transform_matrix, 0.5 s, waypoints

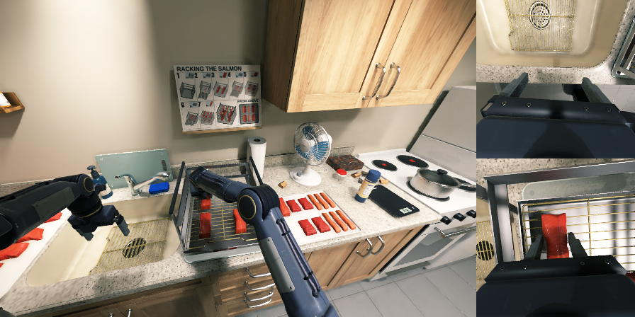R 682 77 271, 41 1 -91, 2 -100 0, 50. L 458 401 357, 1 0 -100, 0 -100 0, 110. Base. Head -8 32. Camera 63 -11 887, 84 -12 -53, -14 -99 0
right matrix: 0.913 0.017 0.407 0.682 0.015 -1.000 0.008 0.077 0.407 -0.001 -0.913 0.271; gripper: 0.050
left matrix: 1.000 0.004 0.005 0.458 0.004 -1.000 -0.005 0.401 0.005 0.005 -1.000 0.357; gripper: 0.110
base: 0.000 0.000 0.000
head: -0.139 0.560

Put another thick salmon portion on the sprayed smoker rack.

right matrix: 0.913 0.017 0.407 0.682 0.016 -1.000 0.008 0.077 0.407 -0.001 -0.913 0.266; gripper: 0.044
